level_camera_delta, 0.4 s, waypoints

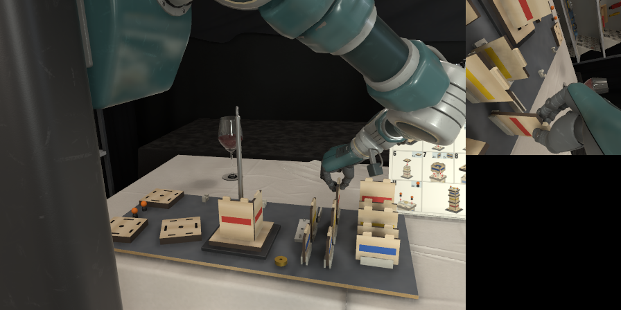R 260 382 945, 16 86 48, -95 0 33, 4, tips 15 36 125, 24 55 126, 7 55 126, -10 40 66, -21 39 59. Base. Camera 498, -1 29 96, 100 5 0

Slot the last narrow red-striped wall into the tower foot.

R500495500500501500496t501512496i498494498m499496498r500500497l500500497 B500500500
